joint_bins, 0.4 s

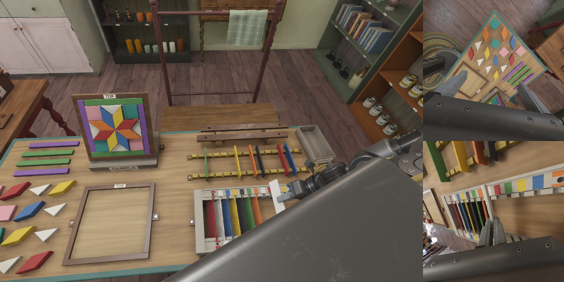R joints 51 81 -126 118 4 -7 -61, 260 -361 102, 26 44 -86, -29 -81 -51, 5. L joints 117 32 -136 50 -82 36 -162, 639 515 431, -2 -1 -100, 99 11 -2, 110. Torso joints 911. Camera 141 5 803, 52 -30 -80, -46 -89 3

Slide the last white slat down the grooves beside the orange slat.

109 116 126 124 154 130 120 0 128 128 128 128 128 128 128 255 128
